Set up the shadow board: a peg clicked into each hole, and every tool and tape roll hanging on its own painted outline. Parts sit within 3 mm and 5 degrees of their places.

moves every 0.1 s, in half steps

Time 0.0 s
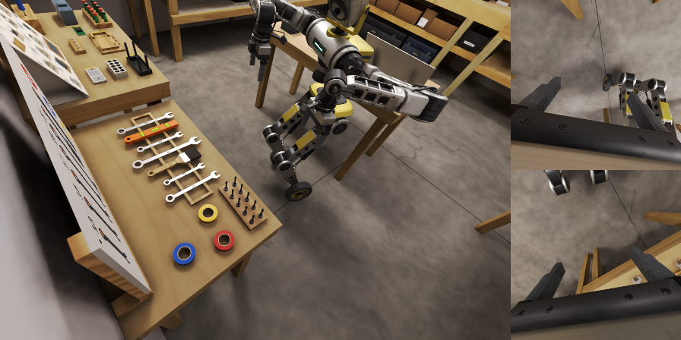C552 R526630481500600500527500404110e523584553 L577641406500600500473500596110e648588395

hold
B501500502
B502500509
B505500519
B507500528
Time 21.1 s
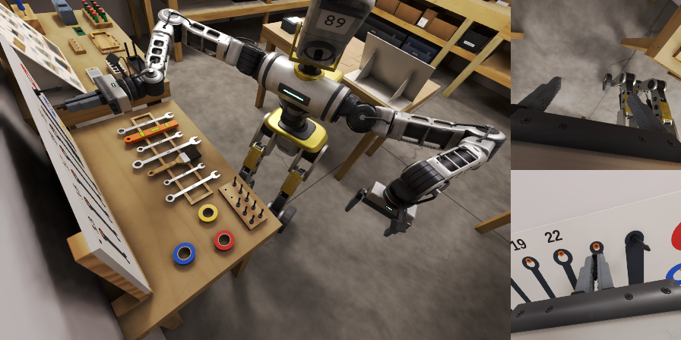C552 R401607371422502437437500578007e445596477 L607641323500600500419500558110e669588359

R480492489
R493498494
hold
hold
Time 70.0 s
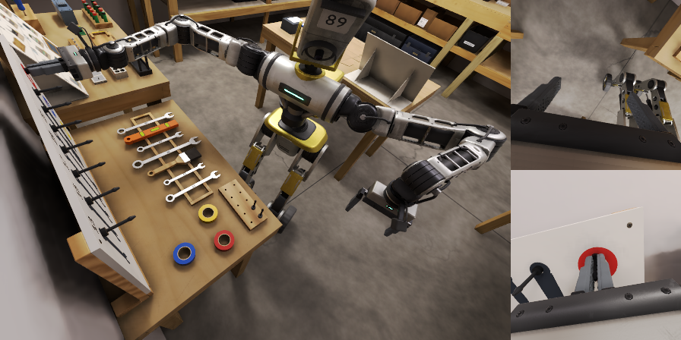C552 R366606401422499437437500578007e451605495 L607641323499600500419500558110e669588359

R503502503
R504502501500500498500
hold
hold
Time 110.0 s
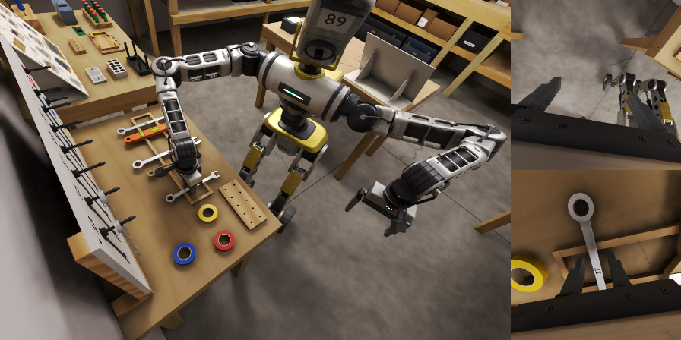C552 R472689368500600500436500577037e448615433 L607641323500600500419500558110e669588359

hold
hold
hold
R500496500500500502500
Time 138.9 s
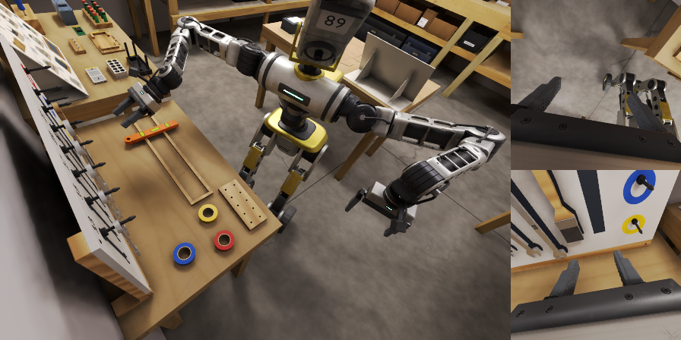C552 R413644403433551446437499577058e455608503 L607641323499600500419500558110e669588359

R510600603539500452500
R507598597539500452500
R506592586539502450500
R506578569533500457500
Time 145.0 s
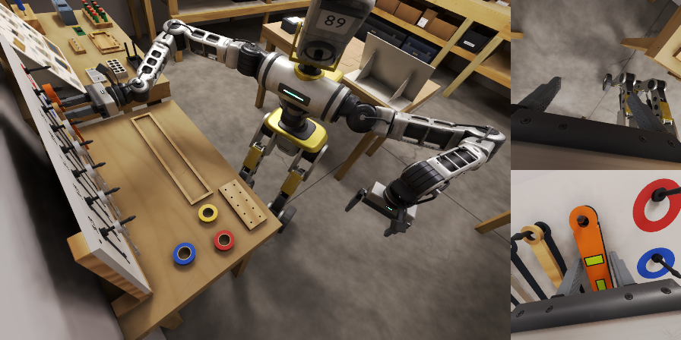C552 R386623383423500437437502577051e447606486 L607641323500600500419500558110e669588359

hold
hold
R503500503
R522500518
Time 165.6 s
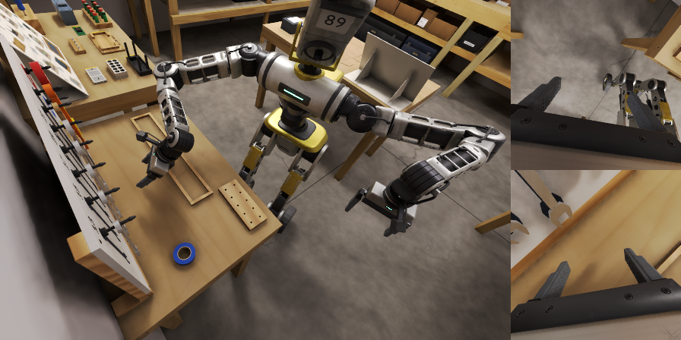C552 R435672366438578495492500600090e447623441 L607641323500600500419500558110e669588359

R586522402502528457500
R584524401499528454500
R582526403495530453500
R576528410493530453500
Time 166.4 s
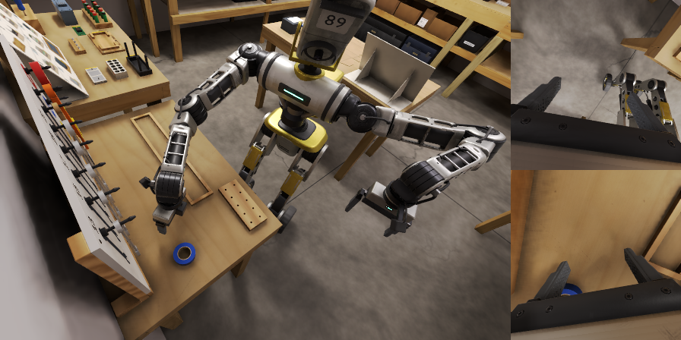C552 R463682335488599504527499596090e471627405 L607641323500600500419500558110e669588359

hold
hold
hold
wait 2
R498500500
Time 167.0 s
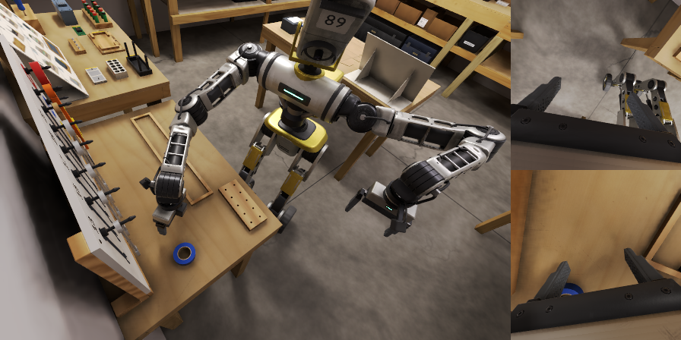C552 R463682334488599503527500596090e472627405 L607641323500600500419500558110e669588359

hold
hold
hold
B503500507
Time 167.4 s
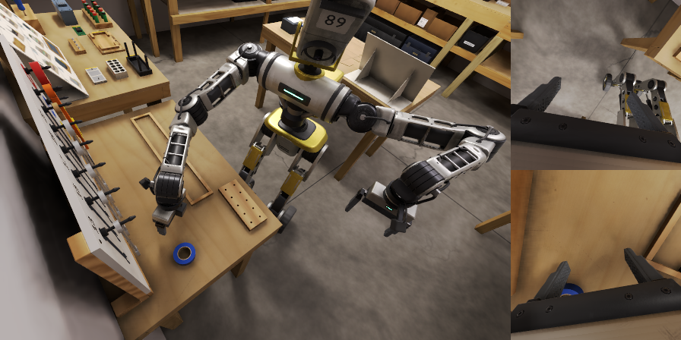C552 R462682334488599503527500596090e472627405 L607641323500600500418500558110e669588359

B509500523
R500500498 B516501541
R501502496 L502502499 B521501550
B521501548
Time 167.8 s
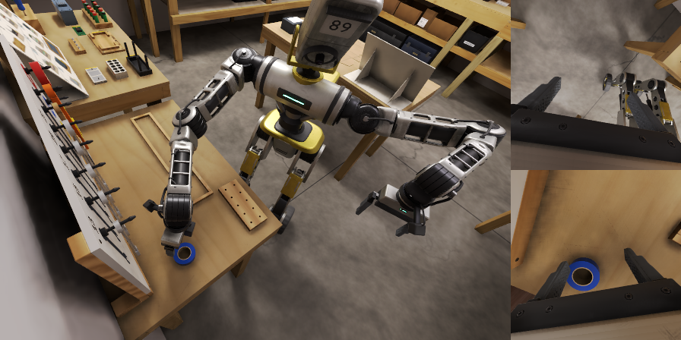C552 R472683316488599502516500599090e473627390 L617641322500600500412500548110e674588365

R500500500 B515500537
B507500518
R500498502 L500498502
R497500503
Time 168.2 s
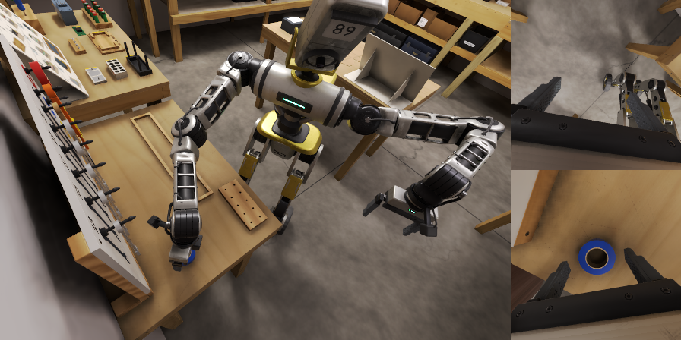C552 R476682309487599501511500599090e474627380 L621641322499600500410500543110e676588369

R498500501 L498500500
hold
hold
R502504499499500494500
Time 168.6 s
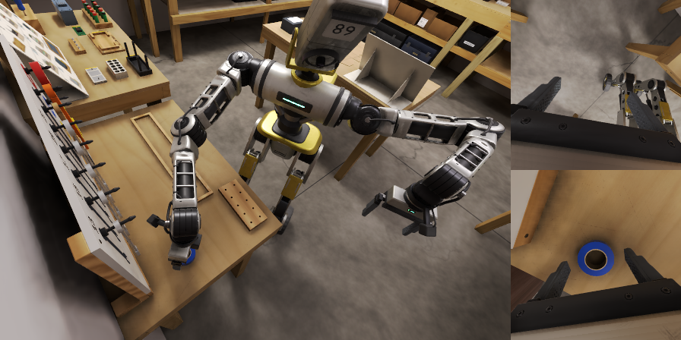C552 R476682309488599501511500599090e474627380 L620641322500600500410500543110e676588368

R505508497499500487500
R505518497498500483500
R505526497498500483500
R502530499499500489500
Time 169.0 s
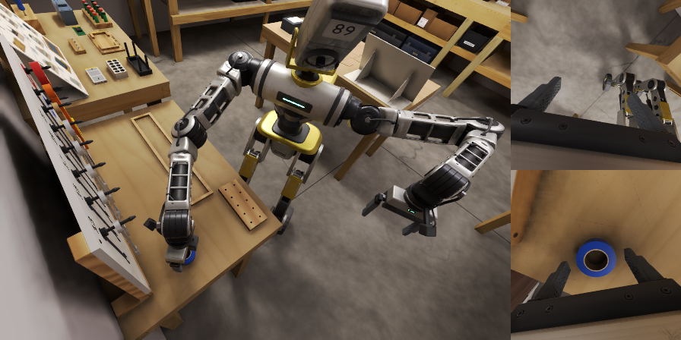C552 R477687309499600500511500599090e474629381 L620641322500600500410500543110e676588368

R502526499
R500518500
R500510500500500500469
hold
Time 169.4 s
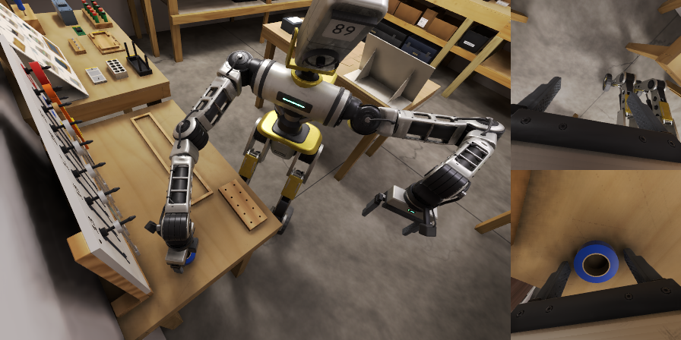C552 R477690309500600500511500599073e475630381 L620641322500600500410500543110e676588368

hold
hold
R498496501
R497478503500500502500
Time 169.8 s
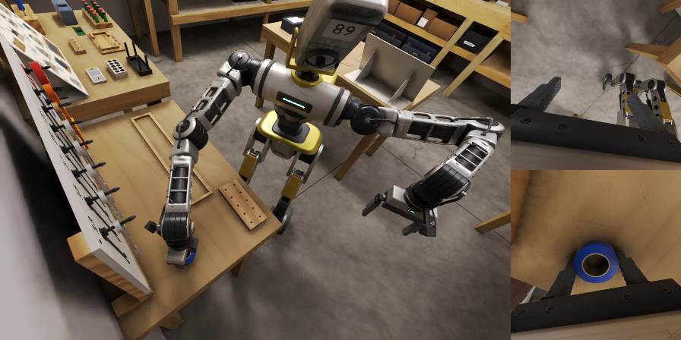C552 R477690309500600500511500599065e475630381 L620641322500600500410500543110e676588368

R491456510501498506500
R468438537502492517500
R444434567503484530500
R427436587503480540500
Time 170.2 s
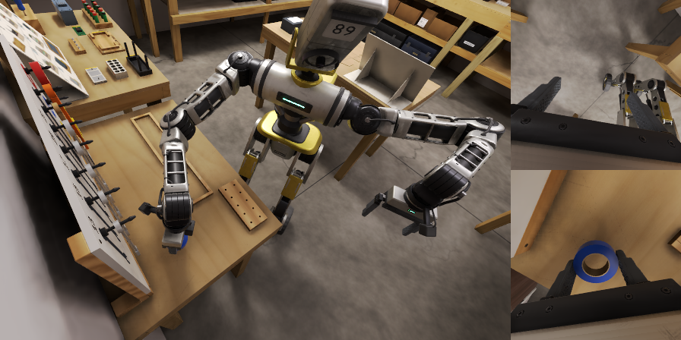C552 R469677319484599500503501600065e464629387 L620641322500600500410500543110e676588368

R418440597501478546500
R413446604499478545500
R410450606498478543500e422472598
R410452606498480541500e431468606
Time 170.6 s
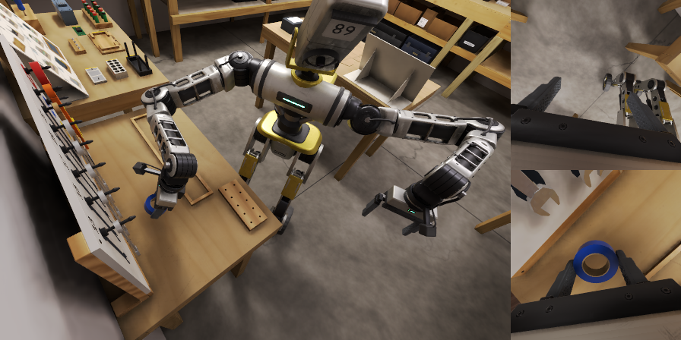C552 R450665340454588492486501599065e446625406 L620641322500600500410500543110e676588368

R411452604497482538500e441468615
R410456606495482536500
R411456604493482535500
R413458602491482535500
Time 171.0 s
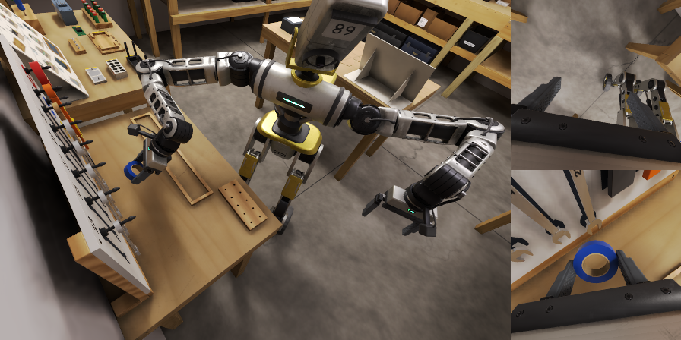C552 R431655362434572481472501596065e436618433 L620641322499600500410500543110e676588368

R413458602489482534500
R411458602488484534500
R411458602487484536500
R410458599485482535500
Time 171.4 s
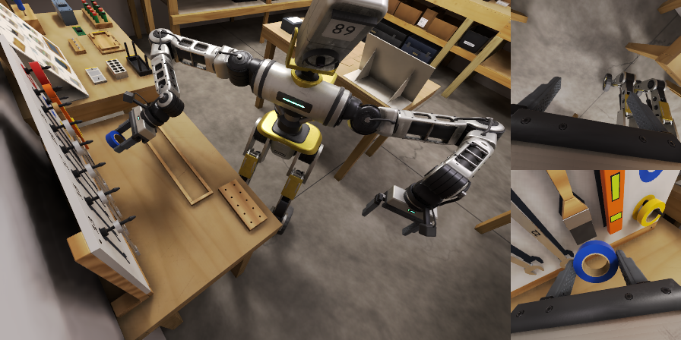C552 R413647384421551465460501592065e439608468 L620641322499600500410500543110e676588368

R410456599483480537500
R411456595480480538500e586444620
R412456590478478540500e583474597
R419460577478478538500e569506573
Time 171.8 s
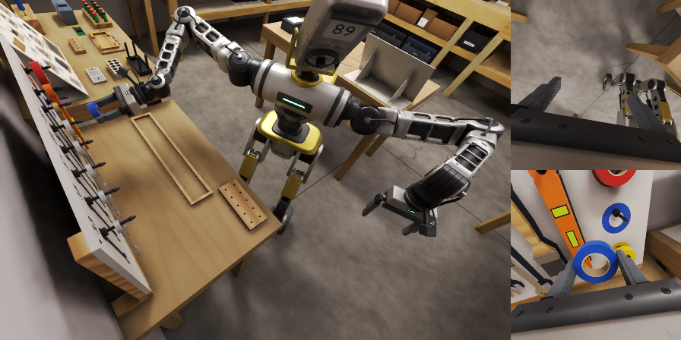C552 R393637404418521447446501584065e456597494 L620641322499600500410500543110e676588368

R428468565480480532500e550532549
R437476548483484527500e533556533
R447484524489488518500e512552511 Le502506500
R460490503493494511500
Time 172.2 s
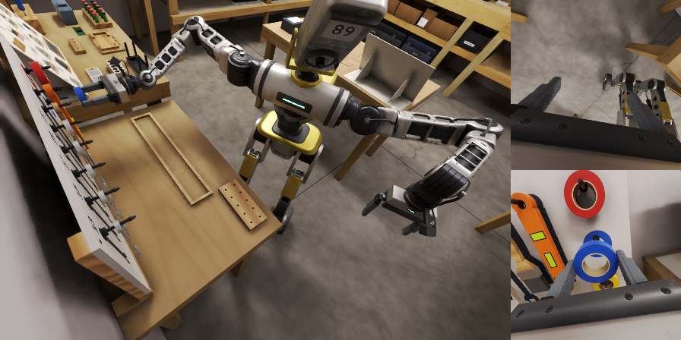C552 R381633412422501437437500578065e463607502 L620640322499600500410500543110e676589368

R479494495
hold
hold
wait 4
R502498500
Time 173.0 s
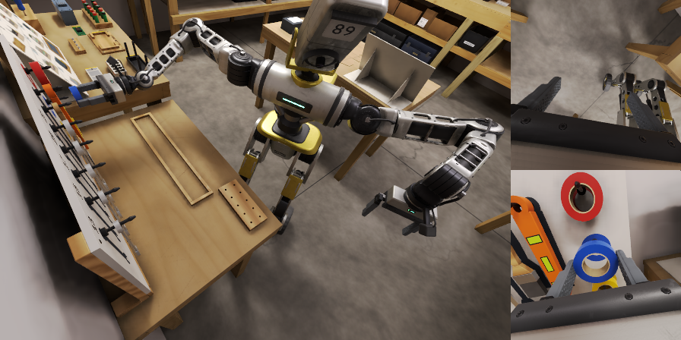C552 R379633411422500437437500578065e462608501 L620641322500600500410500543110e676589368

hold
hold
hold
R492500492
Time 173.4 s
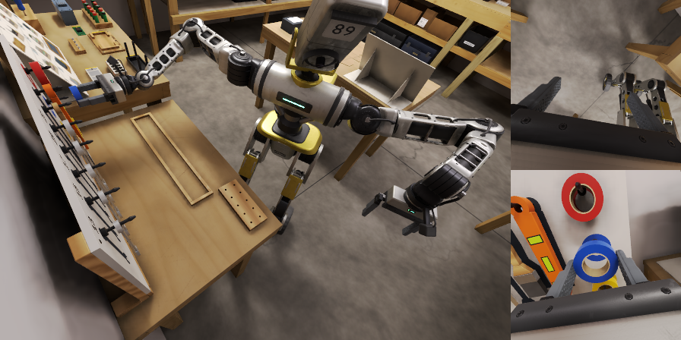C552 R379632411422500437437500578065e462608501 L620641322500600500410500543110e676589368

R482500483
R469502474
R463504468
R464506471
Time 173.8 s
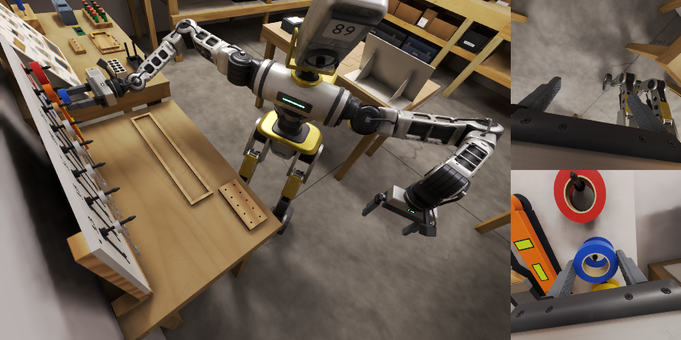C552 R372633405422500437437500578065e456608496 L620641322500600500410500543110e676589368

R471508476
R483508486
R492508492
hold
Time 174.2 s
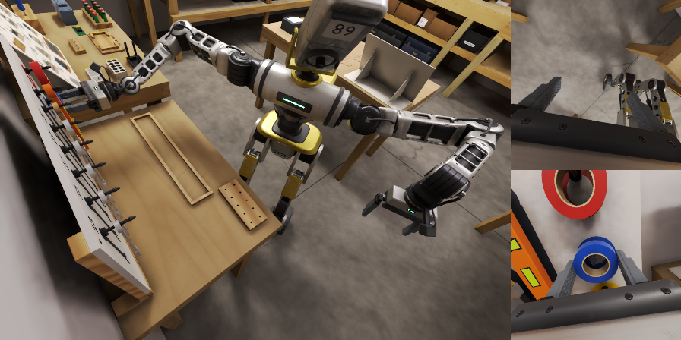C552 R369635403422500437437500578065e452608491 L620641322500600500410500543110e676589368

R498502500
hold
hold
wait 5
R500500502500500500518
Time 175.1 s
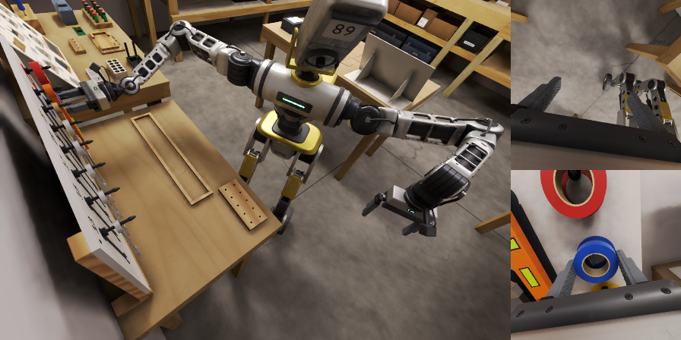C552 R369635403422500437437500578070e452608491 L620641322500600500410500543110e676589368

hold
hold
hold
R512500509500500500527
R533500527
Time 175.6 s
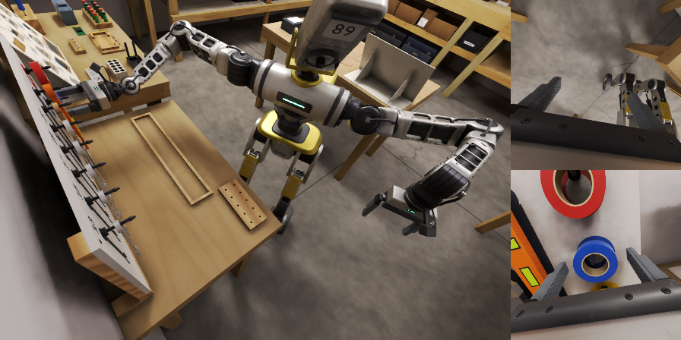C552 R370635403422500437437500578110e453608492 L620641322500600500410500543110e676589368

R564500541
R595500548e569494562
R616500539e577490564
R625500520e569486548
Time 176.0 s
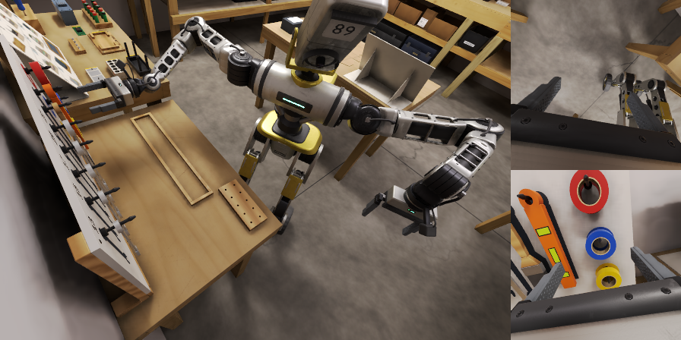C552 R388635413422500438438500578110e466607504 L620641322500600500410500543110e676589368

R611500511
R581500516
R545500517
R518502509
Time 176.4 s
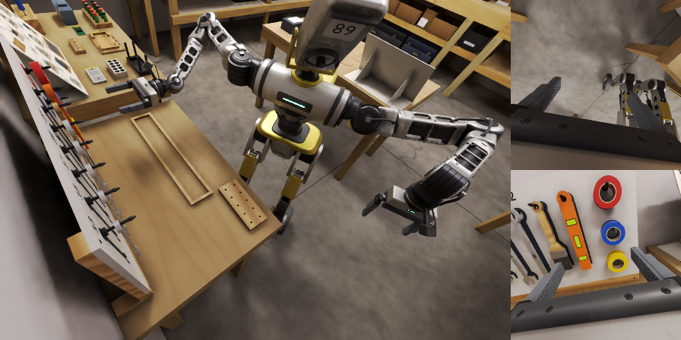C552 R406635416422500438438500578110e476604510 L621641322500600500410500543110e676589368

hold
hold
hold
hold
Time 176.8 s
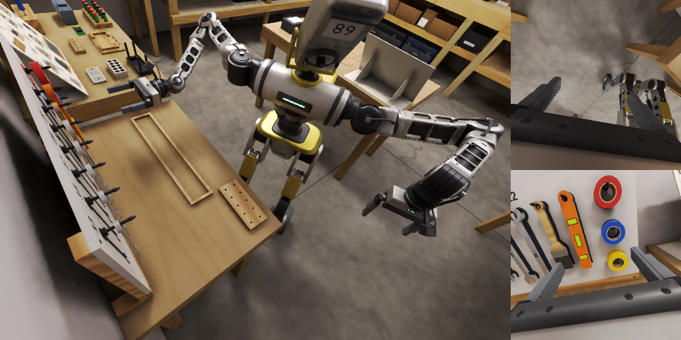C552 R406635416422500437437500578110e476604510 L620641322500600500410500543110e676589368

hold
hold
hold
hold
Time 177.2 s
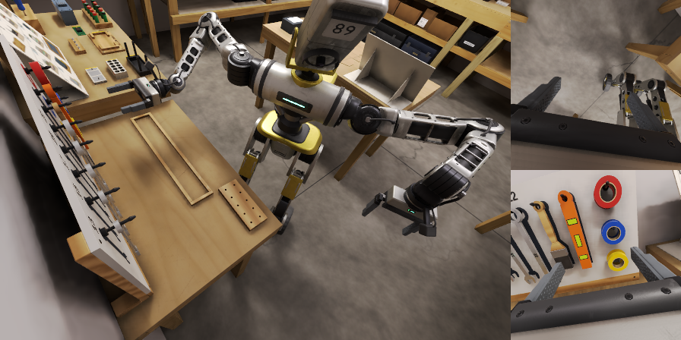C552 R406635416422500437437500578110e476604510 L620641322500600500410500543110e676589368

done
